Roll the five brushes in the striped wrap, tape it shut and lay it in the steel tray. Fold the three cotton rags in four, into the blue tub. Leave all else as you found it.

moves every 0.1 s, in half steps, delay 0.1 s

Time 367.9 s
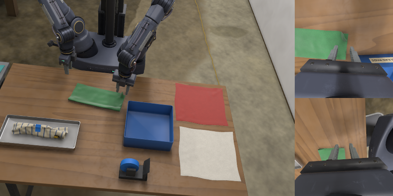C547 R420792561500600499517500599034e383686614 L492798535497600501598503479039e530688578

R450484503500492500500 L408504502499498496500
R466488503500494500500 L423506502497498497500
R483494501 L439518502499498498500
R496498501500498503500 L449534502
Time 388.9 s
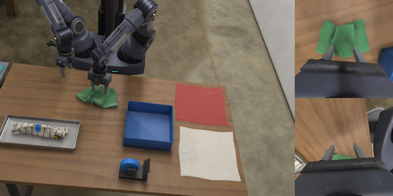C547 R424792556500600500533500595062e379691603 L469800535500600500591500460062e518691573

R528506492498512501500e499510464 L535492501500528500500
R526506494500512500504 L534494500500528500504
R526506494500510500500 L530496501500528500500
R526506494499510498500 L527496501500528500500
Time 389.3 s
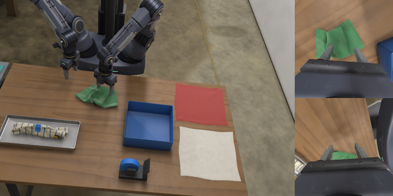C547 R430793554499600500541500591070e380693596 L477798535500600500581500441070e525691574

R525506492499510498500 L524496501500528500500
R525506492500510500504 L523500502500526500504
R526506494500510500500 L520502502500526500500
R526506494500510500503 L521500500500528500503
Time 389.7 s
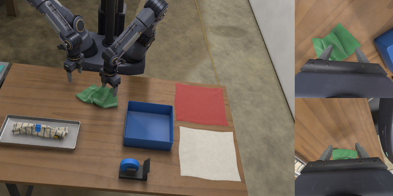C547 R435795552500600500548500588074e381695589 L482798535500600500567500425074e529691574

R526508494500510500500 L520500502500528500500
R526508494500508500500 L520502502500526500500
R526506494500508500500 L520502502500526500500
R523506493500508500504 L518500500500528500504
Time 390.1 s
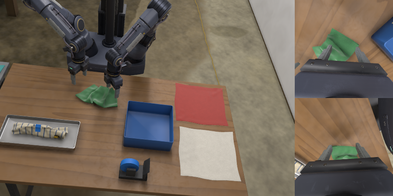C547 R441797551500600500554500584077e384697583 L486798535500600500550500413077e533691574

R522506495499510498500 L516500500500528500500
R520506496499510498500 L513502502499526498500e519506497
R516506497500508500500 L513502502499526498500e517506496
R513504497500508500504 L510500502500526500504e512504498
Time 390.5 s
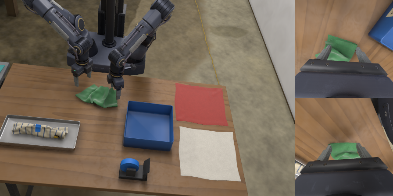C547 R446798549500600500560500580081e387698579 L489799535500600500530500405081e537692574

R510502499500510500500 L507500502500528500500
R506500500500508500500 L504500502500526500500
R503500500500504500500 L503498500500516500500
hold
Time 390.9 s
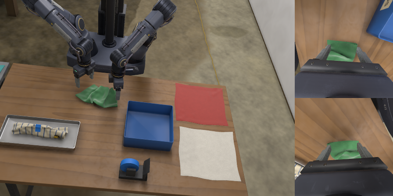C547 R447799549500600500565500576085e388698577 L491799534500600500511500401085e538692574

hold
L500500503
L500502503
R502508499 L495508504
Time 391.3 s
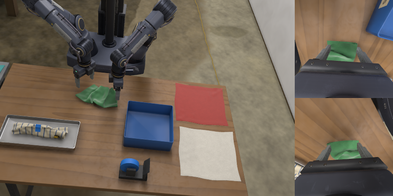C547 R447799548500600500565500576085e388698577 L491799534500600500511500401085e538693574

R506520495 L494518505500502500500
R509532492498498501500 L491532508500504500500
R511538491498496501500e509526461 L488540508498504501500
R509538492 L488538508
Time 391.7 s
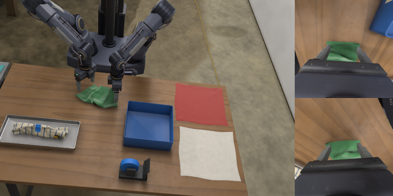C547 R449806547499600500564501577085e390702571 L489806536500600500508500400085e536695570

R508534494499498498500 L492534506500502500500
R506526498 L497526505
R501518502 L500518503500502500500
R500512503 L500512503
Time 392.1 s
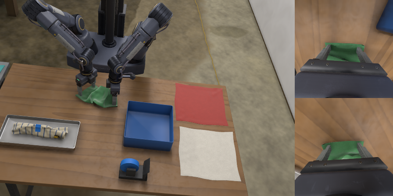C547 R450812546500600500563501578085e392706566 L488812536500600500507500400085e533697566

R498508501 L500508500
hold
hold
R497504503 L499506498500508500500
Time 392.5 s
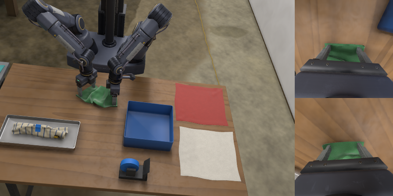C547 R450812546500600499563500578085e391706566 L487812536500600500507500400085e533697566

R492504506 L499506496500518500500
R487506509501502502500 L497506490500522500500
R479506513 L495506485500522500500
R476504515 L496506483500522500500
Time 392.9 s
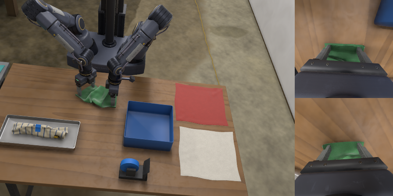C547 R448812547500600500564500577085e390705568 L487812534500600500493500400085e534699564

R473504518 L495506478500522500500
R473506518500502500500 L493506477500522500500
R473506518 L492506478500522500500
R473504518 L492506478500522500500
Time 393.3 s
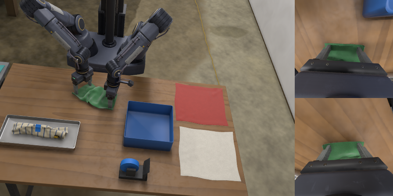C547 R443812550501600499564500577085e387703572 L485812529500600500477500403085e534701561

R475504516501502502500 L492506478500522500500
R476506515 L490506479498520501500
R476506515 L490506482500518500500
R475504516 L490506479500518500500
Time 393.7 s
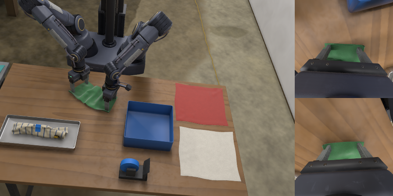C547 R439812552500600499565500576085e385701575 L483812525500600500463500407085e534704558

R475504516501502502500 L486506478500518500500
R477506517 L486506478500518500500
R479504515 L485506479500518500500
R478504514 L486506480500518500500
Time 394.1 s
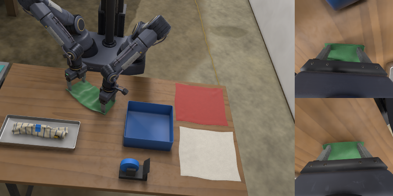C547 R434812555500600500565500576085e383700579 L480812519500600500449500414085e532707555

R478506514 L486506480500518500500
R480504514501502502500 L487506485500518500500
R483504511 L490506488500518500500
R488506508500502500500 L492506491500518500500
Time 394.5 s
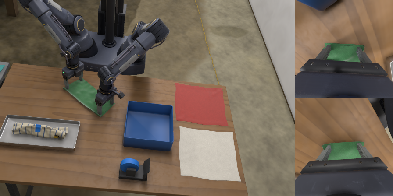C547 R431812557500600500566500575085e381698583 L477812516500600500439500420085e531710553

R491504508 L496506493500516500500
L500506497500510500500
hold
hold
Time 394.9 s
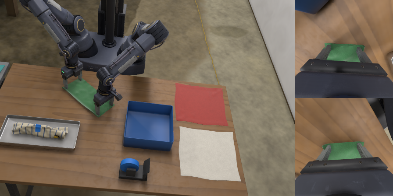C547 R430812557501600499566500575085e381698584 L477812515500600500434500425085e531711552

R497494503 L501494502
R498482504e495496512 L501484502
R500472503e494492521 L500472500
R500468503500498500497 L500466503498498501497
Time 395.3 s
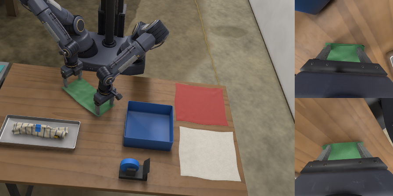C547 R430809558500600500566500575085e380697587 L477809515500600500434500425085e532710554

R500472497500488500500 L500472506498488501500
R501480492500478500493 L501480510501478502493
R500484484500472500500 L501484517501472502500
R500486479499470498496 L502486524500470500496
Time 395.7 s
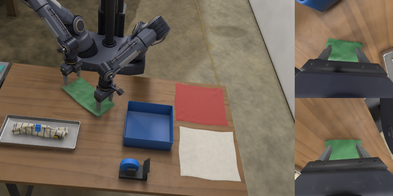C547 R429804556500600500555500584078e379696590 L477804517499600500445499417078e532706557

R501486473499470498500 L502486533500470500500
R500486469499470498496 L503486537501470502497
R500488466500470500500 L502488540501470502500
R501490465500472500497 L501488541501472502496
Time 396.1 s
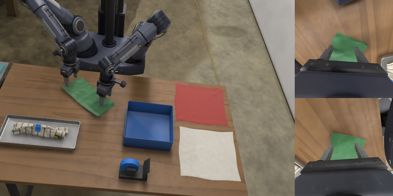C547 R429801549502600500534500594070e377698588 L477802525499600500465500406071e532701562

R502490462499472498500 L501488541500472503500
R500490463499470498496 L501490541501470502497
R500492466499470498500 L501492538500470500500
R501494467499470498497 L501494536500470500496
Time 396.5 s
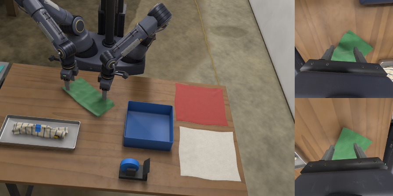C547 R429799540503600500512500599063e376702584 L477800533498600500487499401064e532696568

R501496473499472498500 L502496530501472502500
R503498479499472498497e490522482 L499498524501472502497
R506498482499470498500e492522481 L497500521500472503500
R510500487500470500497e496520480 L493498516500472503497
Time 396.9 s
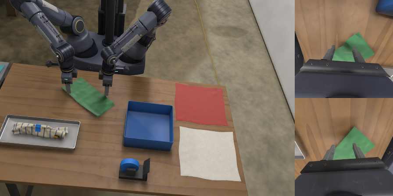C547 R430799535504600500490500600057e374706580 L477799538496600499509499400057e532693572

R515502487500472500500e499520477 L490500516498470501500
R521502487502472499497 L482502516498470501500
R524502488500470497500 L476502515500470503500
R528504489500470497497 L473504515500470503495
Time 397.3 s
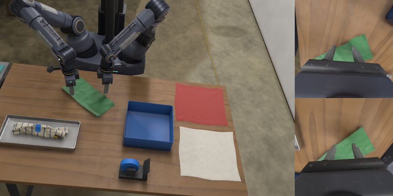C547 R434800532505600502468499595051e374710575 L473800541495600498531499405054e528691573

R531504490499472498500 L470504515498472501500
R531504490500472500497 L472504513498472501497
R529502491502470499500 L471504512500470503500
R529504494500470497500 L472504511500470503497
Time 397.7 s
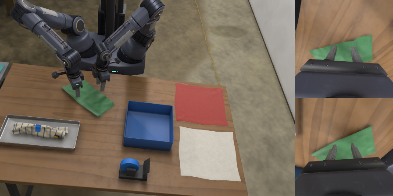C547 R440801529505600504448499586045e377714568 L466801544495600496552499414046e522691574

R526502494500470497500 L477502509498472501500
R523502496500470497495 L481502508498472501497
R517502499500470497500 L485502505500470503500
R510500499500474500500 L490500503500472503500
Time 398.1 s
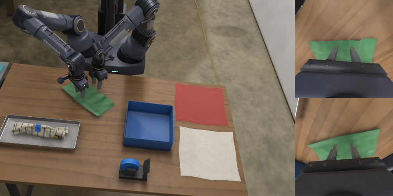C547 R445801528506600506430500572041e378718564 L462802545494600494569500428040e517690575

R506500500500484500500 L497500503498484501500
hold
L501498502
L501498502500500500500
L501500502
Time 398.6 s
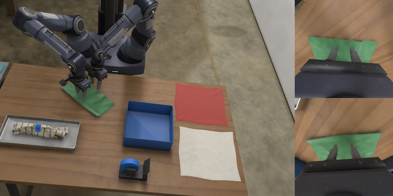C547 R446802528506600506425500566040e379719563 L461802546494600493574500433040e516690576

R499510498e496512493 L500512500
R497522497e495520488 L499524498
R497532497500498500500 L499532498500498500500
R497536497 L499534498
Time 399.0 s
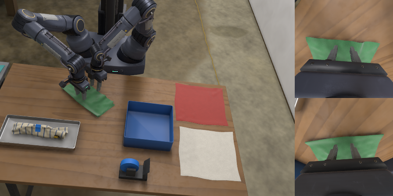C547 R445806527506600506425500566040e378722562 L461806545494600493575500434040e513691573

R499532498 L500532500e486516478
R500524500 L501526502
R501518502 L501518502
R501512502 L500512503
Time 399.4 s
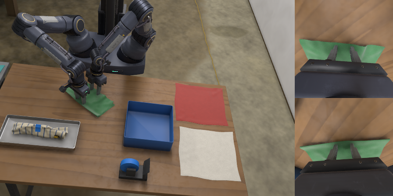C547 R445812527506600507425500566041e378725559 L461812545494600493575500434040e510694570

R501506502
hold
R501506502500500500493 L501508502500500500493
hold
R501506502502500499493
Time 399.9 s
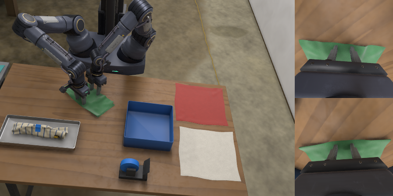C547 R445812527505600506425500566036e379725559 L461812545494600493575500434040e510694570

R501506502502500499496
hold
L501508502500500500497
hold
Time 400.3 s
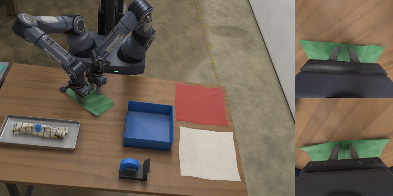C547 R445812527506600506425500566033e379725559 L461812545494600493575500434031e510694570

hold
R500506503500500500493 L503508500500500500493
hold
R500506503500500500497
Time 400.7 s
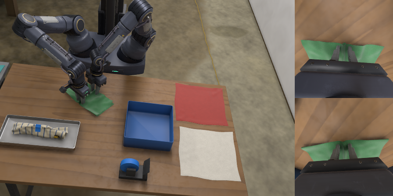C547 R445812527506600506425500566026e379725559 L461812545494600493575500434025e510694570

hold
R500506503500500500493 L503506503500500500493
hold
R501504502502500499497 L503506503500500500497
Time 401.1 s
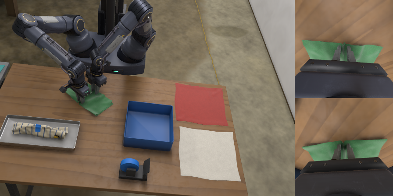C547 R445812527505600506425500566018e379725559 L461812545494600493575500434019e510694570

hold
hold
hold
R500506503500500500494 L503506503500500500493
hold
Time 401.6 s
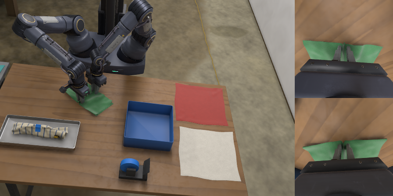C547 R445812527506600507425500566010e379725559 L461812545494600493575500434011e510694570

R500504503500500500497 L504506502500500500497
hold
R501504502500500500497 L504506502500500497497
hold
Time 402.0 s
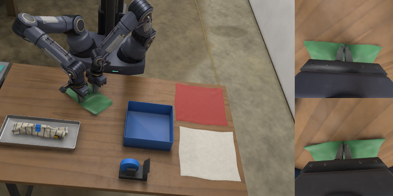C547 R445812527506600506425500566002e379725559 L461812545494600493575500434003e510694570

L504506502500500500500
hold
hold
hold
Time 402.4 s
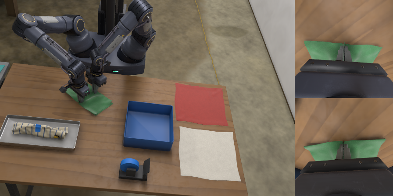C547 R445812527506600506425500566002e379725559 L461812545494600493575500434003e510694570

R500502503 L504504502
R500498503 L504500502
R500490503 L504492502
R501482502 L503486503
R501478502 L500480503
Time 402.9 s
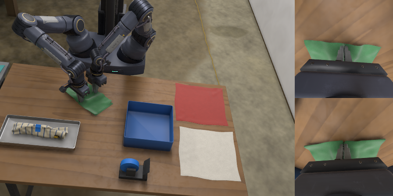C547 R445810527506600506425500566002e379724560 L461811545494600493575500434003e511693571

R501478502 L501478502
R500476500 L501474502
R501472502 L501472502
R501468502 L501470502
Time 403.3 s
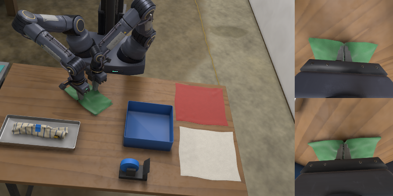C547 R445805527506600506425500566002e379721562 L461805545494600493575500434003e514691573

R500468500 L501468502
R501468502e497494508 L498468501
R500470503 L498470501
R500478503 L501478502
